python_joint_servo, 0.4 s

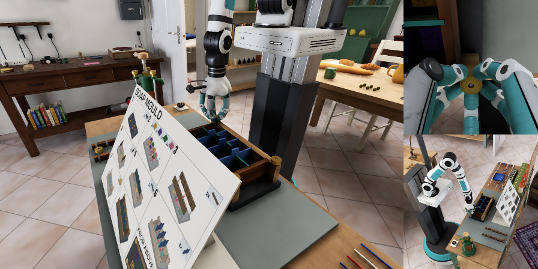R joints -18 36 133 0 10 164, 396 108 108, 0 0 -100, -84 -55 0, 21, tips 0 -19 146, 17 -6 146, 11 15 146, -10 15 146, -17 -6 145. Torso joints 781. Base. Camera 782 674 441, -43 -74 -52, -86 50 0
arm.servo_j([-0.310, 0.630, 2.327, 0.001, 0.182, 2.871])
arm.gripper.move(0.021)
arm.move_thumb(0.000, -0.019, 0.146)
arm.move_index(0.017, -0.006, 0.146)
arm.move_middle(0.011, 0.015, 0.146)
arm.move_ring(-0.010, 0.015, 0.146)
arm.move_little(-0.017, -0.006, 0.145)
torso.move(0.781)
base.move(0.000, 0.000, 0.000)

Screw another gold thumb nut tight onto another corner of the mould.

arm.servo_j([-0.311, 0.623, 2.329, -0.005, 0.189, 2.822])
arm.gripper.move(0.008)
arm.move_little(-0.017, -0.006, 0.146)
